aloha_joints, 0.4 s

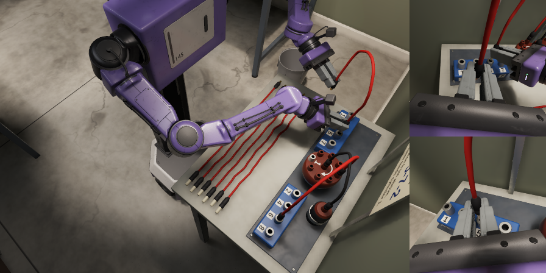R joints 66 5 95 79 -4 52 52, 618 171 117, 76 50 -42, 55 -84 0, 14. L joints 86 88 75 139 -2 47 67, 513 252 173, 88 -19 -43, -21 -98 0, 14. Torso joints 784. Base. Camera 645 -455 867, -37 34 -86, 73 69 -4
[1.508, 1.529, 1.307, 2.428, -0.035, 0.828, 1.162, 0.15, 1.146, 0.093, 1.656, 1.376, -0.065, 0.902, 0.914, 0.15, 0.784, 0.000, 0.000, 0.000]

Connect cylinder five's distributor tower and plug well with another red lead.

[1.508, 1.530, 1.307, 2.428, -0.034, 0.828, 1.161, 0.00, 1.123, 0.090, 1.650, 1.356, -0.088, 0.878, 0.933, 0.00, 0.784, 0.000, 0.000, 0.000]
